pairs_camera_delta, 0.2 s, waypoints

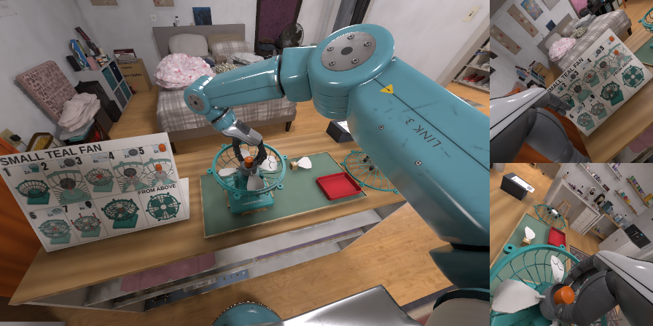R 11 -13 508, 1 70 72, 97 17 -17, 32, tips 15 23 124, 24 70 126, 7 71 125. L -467 143 183, 0 70 72, 25 69 -68, 96, tips 15 12 123, 21 -106 124, 4 -106 125. Base. Head -14 46. Camera 548, 0 -70 -72

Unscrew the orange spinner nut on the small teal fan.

R: position x=+0 y=+1 z=+1 rotation rx=+0.0 ry=-1.0 rz=-1.1 grip=-5 thumb thumb_x=+0 thumb_y=+4 thumb_z=+0 index index_x=+0 index_y=-5 index_z=+0 middle middle_x=+0 middle_y=-4 middle_z=+0 | L: position x=+0 y=+0 z=+0 | base forward=+0 left=+0 turn_left=+0.0
